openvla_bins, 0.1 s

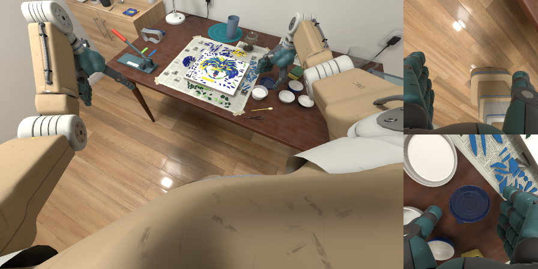R 402 -337 788, -1 42 91, -30 -87 40, 113, tips 0 -71 180, 43 69 184, 14 69 184, -14 69 184, -43 69 184. L -425 -204 613, 0 45 89, 95 -28 14, 156, tips 0 97 180, 43 -93 183, 14 -93 183, -14 -93 183, -43 -93 183. Camera 612, 0 -44 -90

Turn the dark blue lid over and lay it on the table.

128 129 129 128 128 128 186 128 128 128 128 128 128 128 128 128 128 128 128 128 128 128 128 128 128 128 128 128 255 128 128 128 128 128 128 128 128 128 128 128 128 128 128 128
